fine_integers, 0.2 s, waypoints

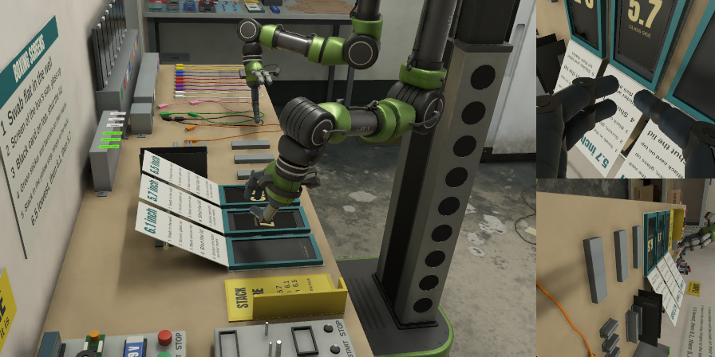R 368 -190 906, -9 89 -45, -5 45 89, 126, tips 0 -86 139, 12 84 140, -12 85 140. L 456 338 898, 34 -59 -73, 0 78 -63, 13, tips 0 16 145, 12 -14 146, -12 -14 146. Base. Camera 590 1213 1463, -15 -85 -50, -99 15 5
36762,-18965,90627,1310,-26325,-16149,12610,0,-8565,13901,1151,8398,14030,-1152,8458,14014,45636,33795,89823,-1681,26493,-9419,1297,0,1566,14538,1151,-1434,14632,-1152,-1447,14627,0,0,0

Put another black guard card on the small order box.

36792,-18960,90624,1310,-26314,-16178,12610,0,-8549,13946,1152,8557,14026,-1151,8548,13978,47535,26419,90823,-1368,26838,-7907,1250,0,1572,14534,1152,-1447,14627,-1151,-1375,14626,22,-41,-4
